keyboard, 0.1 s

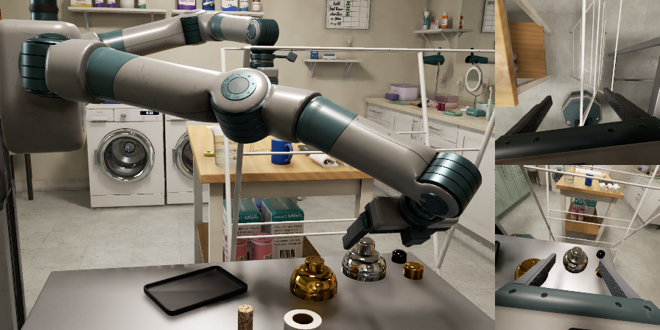R 245 331 842, -11 62 78, 99 0 14, 106. L 40 203 1363, 0 100 0, 32 0 -95, 128. Camera 418, 0 22 97, 100 -1 0

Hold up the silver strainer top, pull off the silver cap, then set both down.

R> a2 f12 w12 q1 L> a7 r7 s8 e2 l1 x3
